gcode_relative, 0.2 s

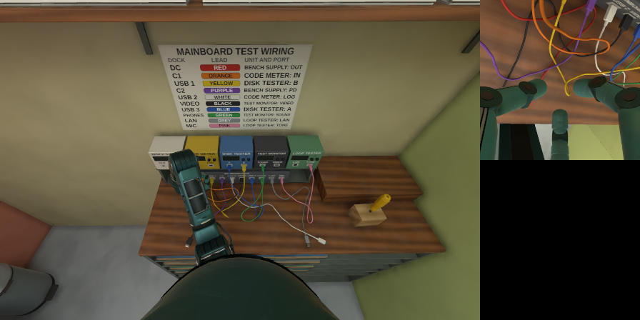R 484 148 169, 14 -34 -93, -16 -94 31, 33, tips 0 -25 152, 22 12 152, -22 12 152. Base. Head 0 50. Camera 107 0 814, 64 0 -77, 0 -100 0

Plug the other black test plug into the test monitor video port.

G91 G1 X-18.2 Y17.7 Z-16.3 A4.8 B9.6 C-8.4 S33.1
